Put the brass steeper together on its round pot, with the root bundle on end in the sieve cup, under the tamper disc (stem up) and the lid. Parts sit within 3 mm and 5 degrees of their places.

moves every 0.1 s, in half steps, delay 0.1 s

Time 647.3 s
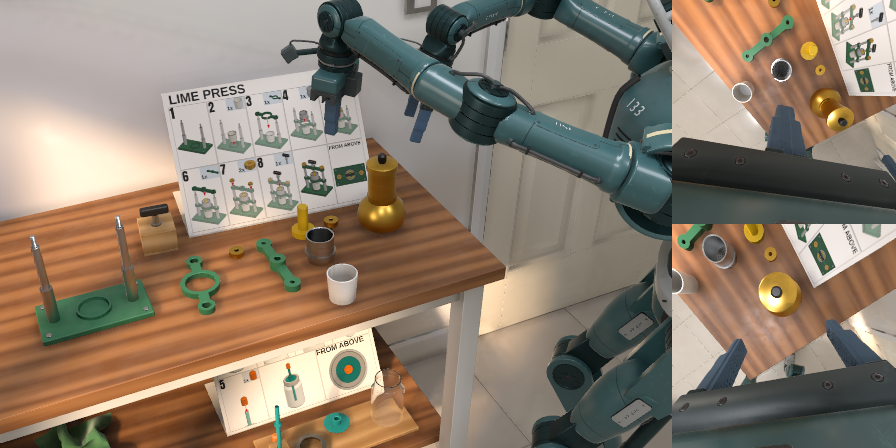C533 R538687620475597500497499600103e605638670 L495675588492600503537500593000e554639538

R530494501
R510498500
hold
R500500500
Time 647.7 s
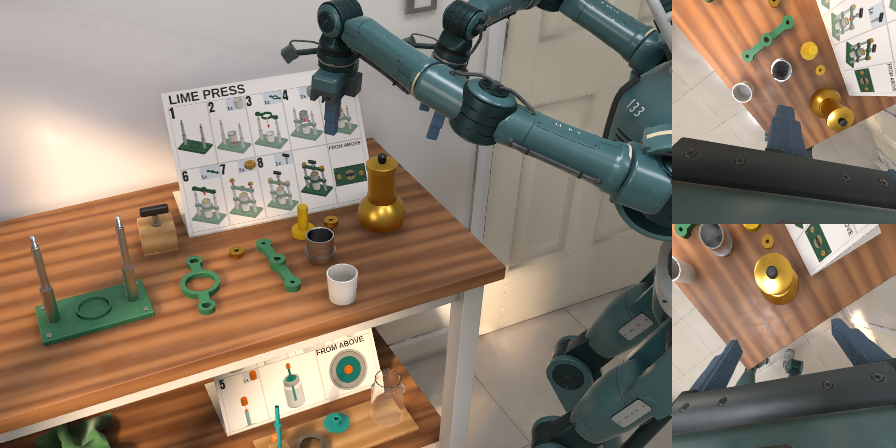C533 R543686620476597500497499600110e609635674 L495675588492600503537500593000e554639538

L500500500500500500540
L500500500500500500540
L500500500500500500540
L500500500500500500540
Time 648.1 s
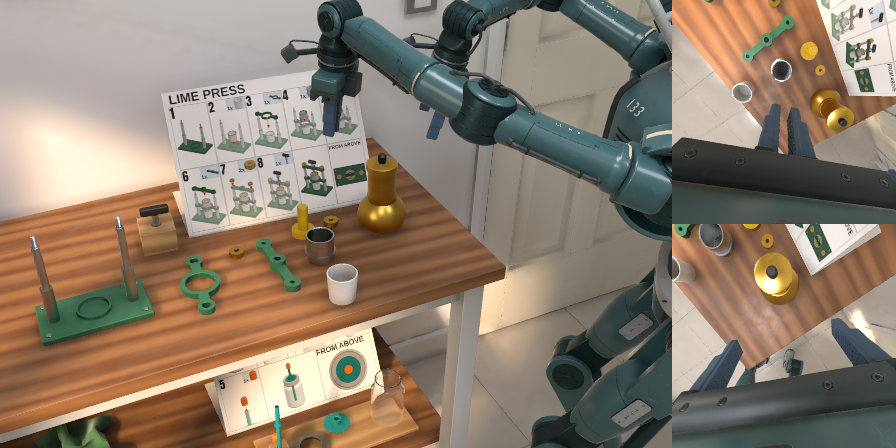C533 R543686620476597500497499600110e609635674 L495675588492600503537500593015e554639538

L500500500500500500540
L500500500500500500540
L500500500500500500540
L500500500500500500540
